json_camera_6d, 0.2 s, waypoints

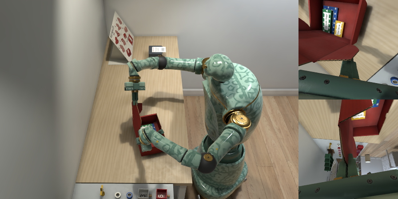R -81 21 1549, 2 100 3, 96 -3 29, 2. L -38 241 1472, -16 35 92, 20 93 -32, 0. Base. Camera 1389, -2 -71 -71
{"right": {"position": [-0.081, 0.021, 1.549], "rotation": [-0.295, -0.025, 0.955, 0.955, -0.028, 0.294], "gripper": 0.002}, "left": {"position": [-0.038, 0.241, 1.472], "rotation": [0.967, -0.130, 0.218, 0.197, 0.926, -0.322], "gripper": 0.000}, "base": [0.000, 0.000, 0.000]}

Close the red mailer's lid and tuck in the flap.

{"right": {"position": [-0.082, 0.022, 1.550], "rotation": [-0.285, -0.032, 0.958, 0.958, -0.014, 0.285], "gripper": 0.000}, "left": {"position": [-0.018, 0.229, 1.484], "rotation": [0.947, -0.067, 0.313, 0.205, 0.879, -0.430], "gripper": 0.000}, "base": [0.000, 0.000, 0.000]}
